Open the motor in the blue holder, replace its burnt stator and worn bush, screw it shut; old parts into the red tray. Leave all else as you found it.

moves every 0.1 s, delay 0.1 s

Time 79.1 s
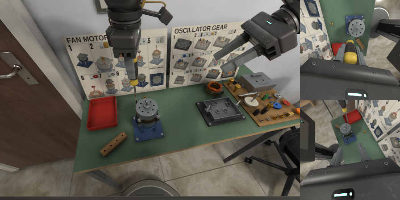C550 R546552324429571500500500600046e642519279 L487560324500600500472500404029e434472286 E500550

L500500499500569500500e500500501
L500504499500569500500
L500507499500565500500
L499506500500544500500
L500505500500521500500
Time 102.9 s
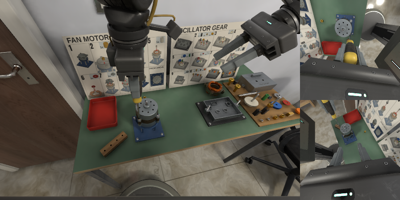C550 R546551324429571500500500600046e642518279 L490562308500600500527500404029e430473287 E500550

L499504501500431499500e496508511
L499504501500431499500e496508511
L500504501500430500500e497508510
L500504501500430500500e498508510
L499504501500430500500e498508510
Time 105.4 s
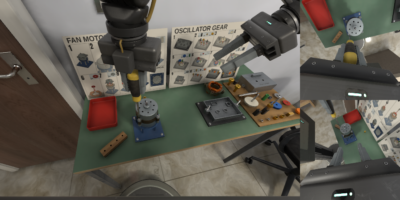C550 R546552324429571500500500600046e642518279 L490561308500600500588500452029e429474288 E500550

L500500500500570499500
L500499500500570499500
L500499500500569500500e504493490
L500499499500569500500
L500500499500569500500
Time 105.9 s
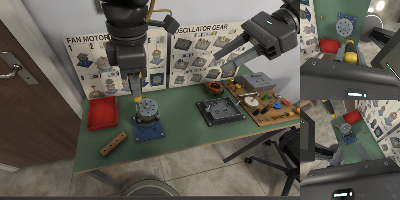C550 R546551324429571500500500600046e642518279 L491561308500600500494500400029e430471284 E500550

L500500499500569500500e505494489
L499501500500569500500
L500504500500569500500
L500506499500565500500
L500506499500544500500
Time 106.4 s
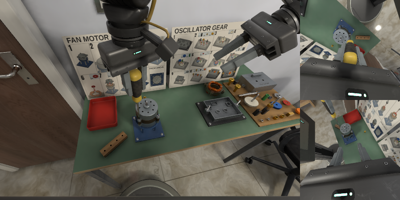C550 R546551324429571500500500600046e642518279 L491561308500600499408500462029e433469280 E500550

L500505500500521500500e503498497
hold
hold
hold
L499504500500474500500
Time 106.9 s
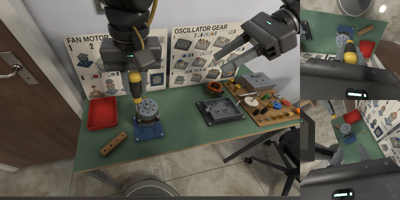C550 R546552324429571500500500600046e642519279 L491562308499600500401499490029e434469279 E500550

L499504500500449500500
L499504501500432500500
L499504501500430500500e495507511
L499504501500429500500e495506510
L499504500500430500500e496506510
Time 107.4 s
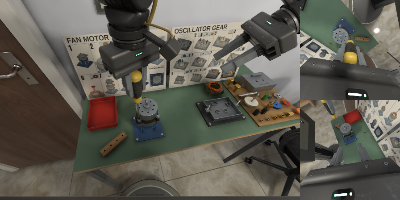C550 R546551324429571500500500600046e642519279 L491562308500600500441500419029e431471283 E500550

L499504501500430500500e495507512
L499504501500430500500e495507512
L499504501500429499500e495508512
L499504500500429500500e496507511
L500504500500429500500e497508511
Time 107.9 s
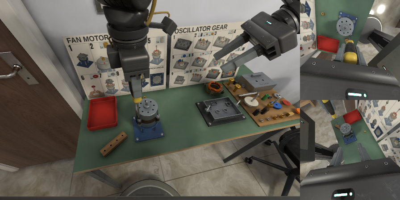C550 R546552324429571500500500600046e642519279 L490562308500600500547500412029e429473287 E500550

L500504501500430500500e497508511
L499504501500430500500e497508511
L499504501500429499500e496507511
L499504500500429499500e496507510
L499504500500429500500e498508510
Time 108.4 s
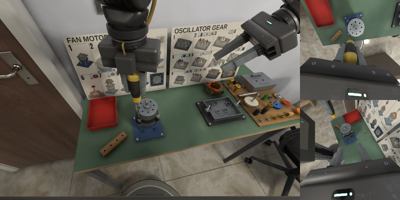C550 R546552324429571500500500600046e642519279 L490562308500600500600500504029e428476291 E500550

L500504500500429500500e498508510
L500504501500429500500e498508510
L499504500500430500500e499508510
L499503500500429500500e498508510
L499501500500429500500
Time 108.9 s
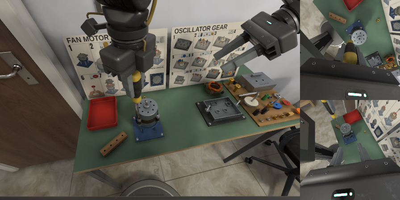C550 R546551324429571500500500600046e642518279 L490561308500600500540500592029e428479294 E500550

L500499501500437500500
L500497501500479500500e500500500
L500496501500527500500
L500496500501559500500
L500498500501568500500e501492491
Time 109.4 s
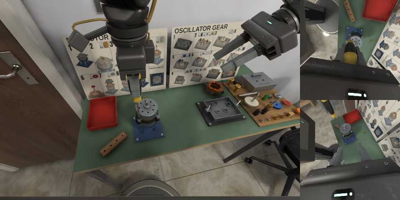C550 R546551324429571500500500600046e642518279 L490561308500600500506500600029e428479294 E500550

L500500500501569500500
L499500501500569500500e500493491
L500500501500569500500
L500499500500569500500
L500500500500569500500e502494491
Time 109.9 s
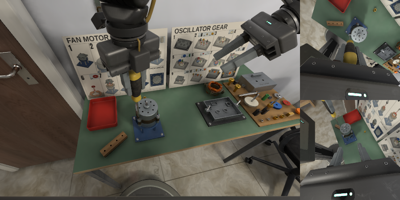C550 R546552324429571500500500600046e642518279 L490561308500600500592500538029e428476291 E500550

L500499500500569500500
L500500500500569500500
L501499500500569500500e502494491
L501500500500569500500
L501499499500570500500e504493489
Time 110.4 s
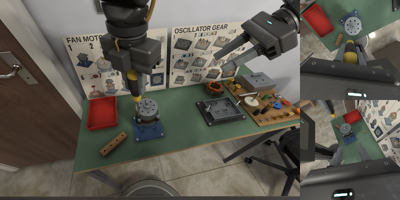C550 R546551324429571500500500600046e642518279 L490560308500600500575500434029e429473286 E500550

L500500499500569500500
L500500499500569500500e504493490
L500500500500569500500
L500499500500569500500
L500499499499569500500e505494489
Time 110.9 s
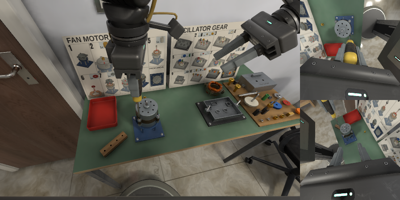C550 R546551324429571500500500600046e642518279 L491561308500600500472500404029e431470282 E500550

L499500499500569500500
L499504499500569500500
L499507499500566500500
L500506499500545500500
L500505500e504499498
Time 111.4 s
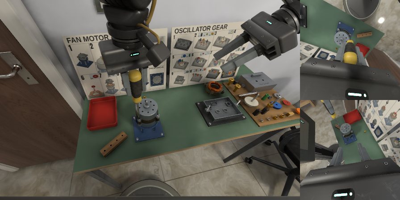C550 R546551324429571500500500600046e642518279 L490562308500600500402500480029e433468279 E500550

hold
hold
L500504501499500500500
hold
hold
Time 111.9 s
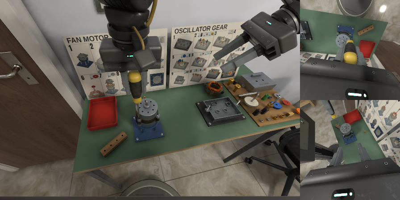C550 R546552324429571500500500600046e642519279 L491562308500600500401499490029e434468278 E500550

hold
L499504500500474500500
L499504500500449500500
L499504501500432500500e494506511
L499504501500430500500e495506511
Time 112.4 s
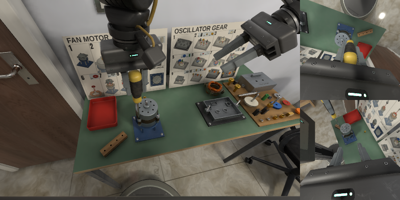C550 R546551324429571500500500600046e642519279 L491562308500600500412500453029e433469280 E500550

L499504501500430500500e495506511
L500504500500429500500e495507512
L499504501500430500500e495507512
L499504501500429500500e495507512
L499504501500430499500e494508512
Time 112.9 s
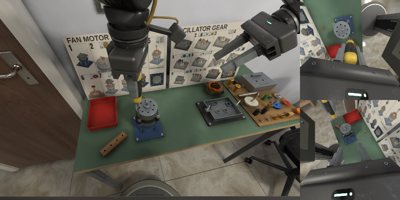C550 R546551324429571500500500600046e642518279 L490561308500600500504500400029e431472284 E500550

L499504501500429499500e495508511
L499504501500430500500e496508511
L499504501500430500500e496507512
L499504500500429500500e496507511
L499504500500429500500e497507510
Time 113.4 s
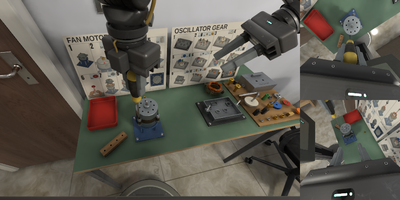C550 R546551324429571500500500600046e642518279 L490561308500600500592500460029e429474288 E500550

L499504500500429500500e497508510
L499504500500429500500e498508511
L500504500500430500500e498507511
L500504500500430500500e499507510
L500504500500429500500e499508510
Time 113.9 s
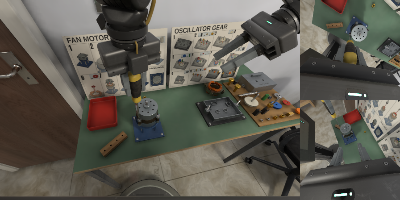C550 R546551324429571500500500600046e642519279 L490562308500600500576500565029e428477292 E500550

L500503500500429500500e498508510
L499501500500429500500
L499499501500437500500
L499497501500479500500e499500500
L499496501500527500500
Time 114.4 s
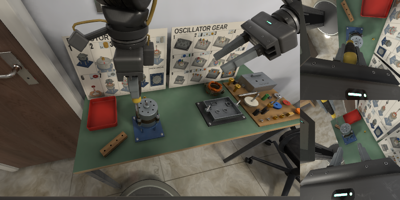C550 R546551324429571500500500600046e642518279 L490561307500600500480500598029e427479295 E500550

L500496500501559500500
L500498500501568500500e502492490
L500500501501569500500
L500500501500570500500
L500500500500569500500e501494492
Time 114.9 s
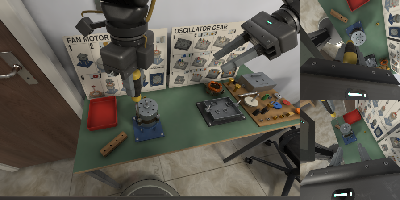C550 R546551324429571500500500600046e642518279 L490560308500600501567500575029e428476291 E500550

L500499500500569500500
L501499500500569500500e502493490
L501500500500569500500
L500500501500569500500e503493490
L500500500500570500500
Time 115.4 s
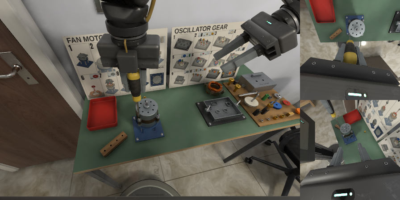C550 R546551324429571500500500600046e642518279 L490560308500600500596500473029e429473287 E500550

L500499500500570500500
L501499499500569500500e504494490
L501500500500569500500
L501500499500569500500
L500500499500569500500e504494490
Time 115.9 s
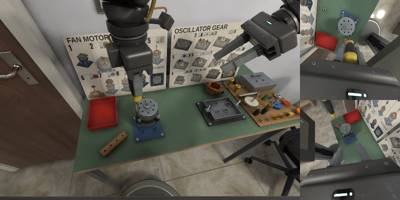C550 R546551324429571500500500600046e642518279 L491560308500600500516500401029e431471283 E500550

L500499499500569500500
L499499499500568500500
L500500499499569500500
L499504499499569500500e502500500
L500507500500565500500
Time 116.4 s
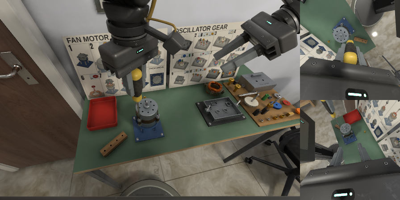C550 R546551324429571500500500600046e642518279 L491561308500600499418500442029e433469279 E500550

L500506500500544500500
L500505500500521500500
L500504500500505500500
hold
hold
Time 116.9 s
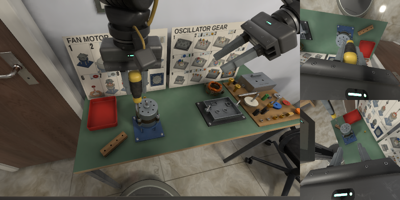C550 R546552324429571500500500600046e642519279 L491562308499600500401499490029e434469279 E500550

L499504501500474500500
L499504501500449500500
L499504501500432499500
L499504501500431499500e494507511
L499504501500430499500e495506510
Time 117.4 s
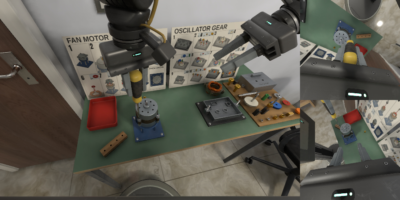C550 R546552324429571500500500600046e642519279 L491561308500600500424500435029e431471283 E500550

L499504501500429500500e496507510
L499504501500429500500e495508512
L499504501500429500500e495508512
L499504501500430499500e495507512
L499504501500430499500e496507511
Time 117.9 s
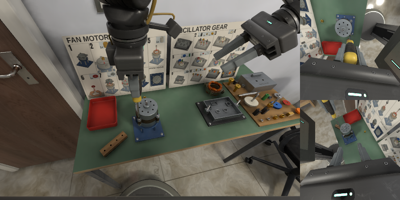C550 R546551324429571500500500600046e642518279 L490561308500600500527500404029e429473286 E500550

L499504500500430500500e496507511
L500504501500429500500e497508511
L499504501500429500500e497508511
L499504501500430499500e497508510
L499504500500430499500e497507510
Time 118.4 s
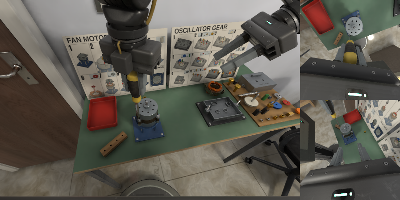C550 R546551324429571500500500600046e642518279 L490561308500600500598500482029e428476290 E500550

L499504500500429499500e498507510
L500504500500429500500e498508510
L500504500500429500500e499508510
L500504500500429500500e499508510
L500503500500430500500e499508510
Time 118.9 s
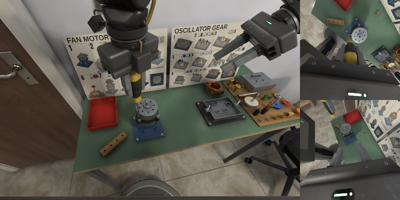C550 R546551324429571500500500600046e642518279 L490561307500600501559500581029e428478294 E500550

L500501501500430500500
L500499501500438500500
L500497501500478500500e499500500
L499496501500526500500
L499496500501559499500
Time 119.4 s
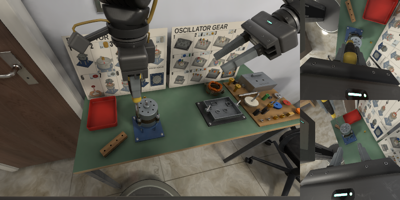C550 R546551324429571500500500600046e642518279 L490561307499600499486501599029e428479295 E500550

L500498500501568499500e499492491
L500500501501570500500
L500500501500569500500
L500500500500569500500e501494492
L500499500500568500500
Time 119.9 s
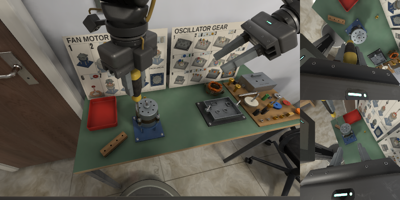C550 R546552324429571500500500600046e642518279 L490560308500600500582500558029e427477292 E500550

L500500500500569500500
L501499500500569500500e502494491
L501500501500569500500
L501500500500569500500
L500500500500569500500e503493490
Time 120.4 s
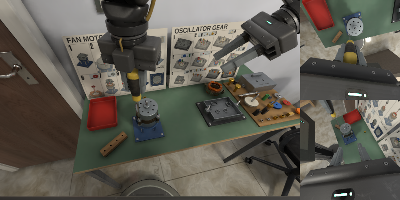C550 R546551324429571500500500600046e642518279 L490560308500600500588500452029e429474288 E500550

L500499499500569500500
L500499499500569499500
L501499499500570499500e504494490
L500500500500569500500
L500500500500569500500
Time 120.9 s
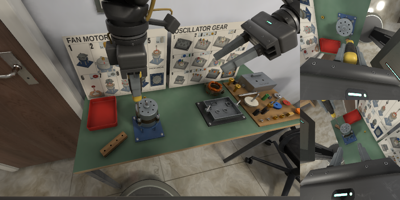C550 R546551324429571500500500600046e642518279 L491560308501600500494500400029e431471283 E500550

L500500499500569500500
L500500499500569500500e506494489
L499503499500569500500
L499506499500565500500
L500506499500544500500
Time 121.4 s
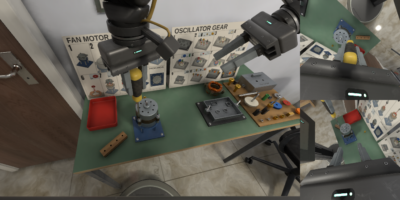C550 R546551324429571500500500600046e642518279 L491561308500600499408500462029e433469279 E500550

L500505500500521500500
hold
hold
hold
L499504500500474500500e499502504
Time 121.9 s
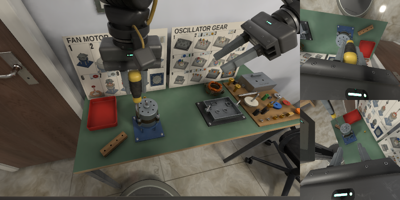C550 R546551324429571500500500600046e642519279 L491561308500600500401500490029e433468279 E500550

L499504501500449500500e497504507
L499504501500432500500e495506510
L499504501500431500500e495507512
L499504501500430500500e495507512
L499504501500429500500e495507513
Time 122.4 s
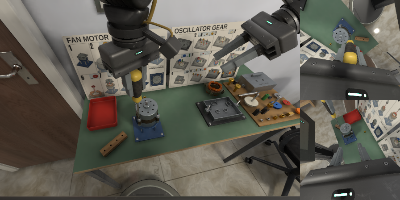C550 R546551324429571500500500600046e642518279 L491561308500600500441500419029e432470282 E500550

L499504501500429500500e495507512
L499504501500430500500e495507512
L499504501500430500500e496507512
L499504501500429500500e495507512
L499504501500429500500e496508511
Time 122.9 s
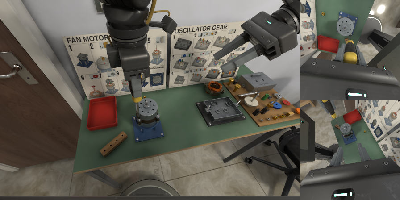C550 R546551324429571500500500600046e642518279 L490561308500600500547500412029e430473286 E500550

L499504500500430500500e496508511
L499504500500429500500e496507510
L499504500500429499500e496507511
L499504500500430499500e497507511
L499504500500430500500e498508511
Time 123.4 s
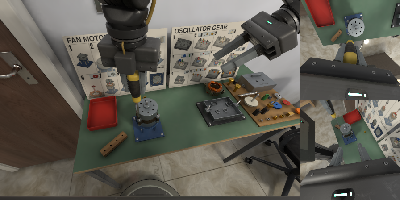C550 R546551324429571500500500600046e642518279 L490561308500600501600500505029e428475290 E500550

L500504501500430500500e498508510
L500504501500429500500e499508510
L500504500500429500500e499508510
L500503500500429499500e498508510
L500501500500429499500
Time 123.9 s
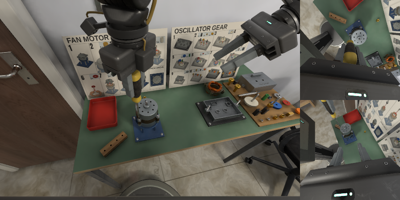C550 R546551324429571500500500600046e642519279 L490561308499600501539500592029e428478293 E500550

L500499501500438499500
L500497501500479500500
L500496501500527500500e500495494
L499497501501559500500e500491489
L499498500501568500500
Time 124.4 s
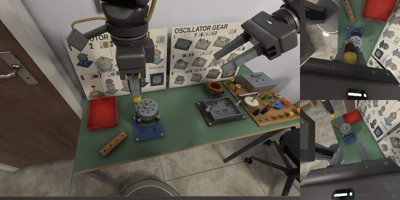C550 R546551324429571500500500600046e642518279 L490560308500600500506500600029e428478293 E500550

L500499500500569500500
L500500501500569500500e501494492
L500500501500568500500
L500500500500569500500e501493490
L501499500500569500500
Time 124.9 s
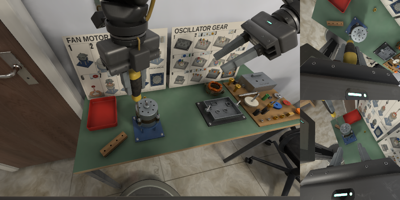C550 R546551324429571500500500600046e642518279 L490560308500600500592500539029e428475289 E500550

L501499500500569500500
L501499500500569500500e502493491
L500500500500569500500
L500500500500570500500e503493490
L500500500500570499500
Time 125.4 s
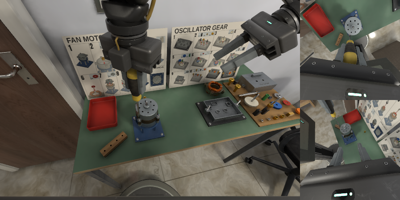C550 R546552324429571500500500600046e642518279 L490560308500600500575500434029e430473286 E500550

L501499500500570499500e504494489
L500500499500569500500
L500500499500569500500
L500500498500569500500e506494490
L500499499500569500500
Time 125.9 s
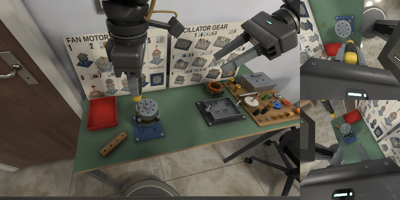C550 R546551324429571500500500600046e642518279 L491560308500600500472500404029e431470281 E500550

L500500499500569500500
L500504499500569500500e502501501
L499507499500565500500
L499506500500544500500
L499505500500521500500
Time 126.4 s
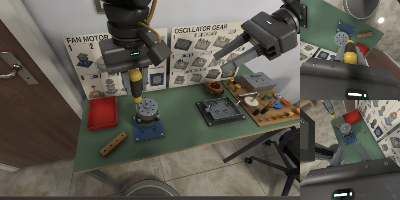C550 R546551324429571500500500600046e642518279 L491561307500600500402500480029e432469279 E500550

L500504500
hold
hold
L499504501500474500500
L499504501500449500500
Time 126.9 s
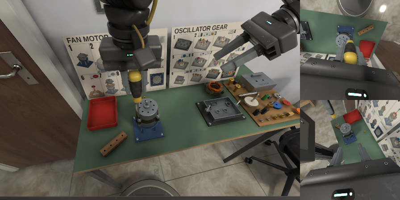C550 R546551324429571500500500600046e642518279 L491561307500600500401500489029e433469280 E500550

L499504501500433500500
L499504502499430500500e496507512
L499504501500429500500e496506511
L499504501500429500500e496506511
L499504501500430500500e496507512
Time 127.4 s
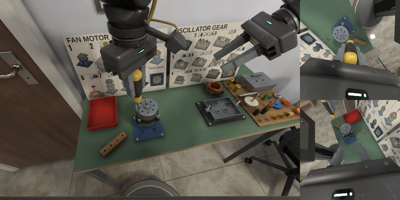C550 R546551324429571500500500600046e642518279 L491561308500600500461500408029e431471284 E500550

L499504501499430500500e495508512
L499504501500430500500e495508511
L499504500500430500500e496508511
L499504500500429500500e496508511
L499504500500429499500e496507511
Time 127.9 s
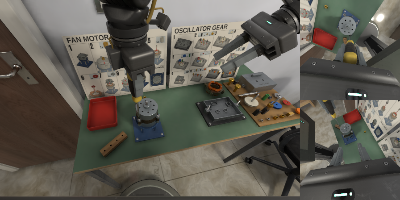C550 R546551324429571500500500600046e642518279 L490561308500600500565500424029e429474288 E500550

L499504500500429499500e496507511
L499504500500430499500e497508511
L499504501499429500500e497509511
L500504501499429500500e498508510
L500504500500429500500
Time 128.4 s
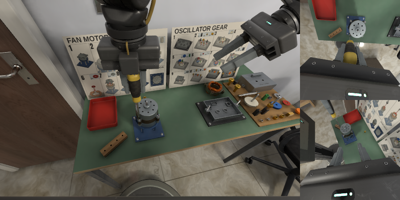C550 R546551324429571500500500600046e642519279 L490561308500600500596500527029e428477292 E500550

L500504499500429500500
L500504500500430500500
L500504500500430499500e498508509
L500504500500429499500e499507508
L500504500500429500500e499507508
